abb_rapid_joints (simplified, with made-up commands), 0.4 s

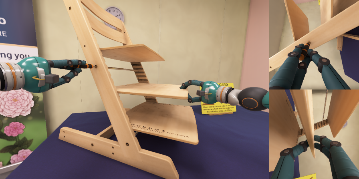R joints 52 60 -49 77 58 10 16, 707 -284 295, 90 44 2, -1 -2 100, 3, tips 0 -16 144, 12 5 146, -12 5 145. L joints 95 74 -108 116 133 45 -45, 595 161 368, 87 -49 6, 13 11 -99, 0, tips 0 -11 147, 12 -37 157, -12 -10 156. Torso joints 483. Base. Head -4 8. Camera 199 -8 361, 99 -7 -13, -7 -100 0
T_ROB_R: MoveAbsJ [51.6,60.3,-48.6,77.2,57.6,10.1,16.3], v10, fine, tool0;
T_ROB_R: g_MoveTo 3.4;
T_ROB_R: Set_thumb [0.0,-15.7,144.1];
T_ROB_R: Set_index [11.5,4.7,145.8];
T_ROB_R: Set_middle [-11.5,4.8,145.0];
T_ROB_L: MoveAbsJ [95.2,74.1,-108.0,115.6,132.5,45.2,-44.9], v10, fine, tool0;
T_ROB_L: g_MoveTo 0.0;
T_ROB_L: Set_thumb [0.0,-11.5,147.1];
T_ROB_L: Set_index [11.5,-36.6,157.5];
T_ROB_L: Set_middle [-11.5,-10.3,156.1];
Set_torso [483.2];
Set_base [0.0,0.0,0.0];
Set_head [-4.3,7.5];

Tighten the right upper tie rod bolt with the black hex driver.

T_ROB_R: MoveAbsJ [52.1,59.9,-49.2,76.8,57.4,10.1,16.5], v20, fine, tool0;
T_ROB_R: g_MoveTo 0.0;
T_ROB_R: Set_thumb [0.0,15.2,126.1];
T_ROB_R: Set_index [11.5,-18.4,132.8];
T_ROB_R: Set_middle [-11.5,-16.3,133.9];
T_ROB_L: MoveAbsJ [95.2,73.2,-107.8,115.4,134.7,45.8,-39.1], v10, fine, tool0;
T_ROB_L: Set_thumb [0.0,-47.6,114.2];
T_ROB_L: Set_index [11.5,29.3,137.3];
T_ROB_L: Set_middle [-11.5,-23.9,156.9];
